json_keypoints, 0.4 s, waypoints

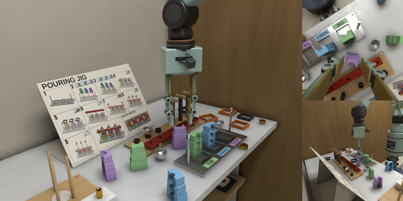R 789 78 126, 0 0 -100, 62 79 0, 51. Camera 323 697 456, 66 -68 -32, -72 -69 -3
{"arm": {"points": [789.3, 78.7, 246.5, 767.3, 50.3, 126.6, 811.3, 106.5, 126.4]}}

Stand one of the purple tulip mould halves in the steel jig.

{"arm": {"points": [788.9, 78.2, 215.6, 766.8, 50.0, 95.6, 811.0, 106.0, 95.5]}}
